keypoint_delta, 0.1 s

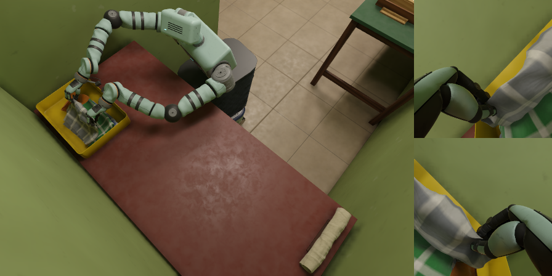R -670 1067 676, -31 90 -31, -64 -44 -64, 0, tips 14 33 105, 18 45 105, 5 42 106. L -545 1067 550, -31 90 -31, 63 44 64, 0, tips 13 -29 105, 18 -41 105, 3 -43 105. Base. Camera 1178, 1 91 40, 100 -1 0

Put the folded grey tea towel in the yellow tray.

R502501501502501504502502504t501517493i499489495m499492496 L502501501499500501505504507t502480493i498514494m501506497 B500500500
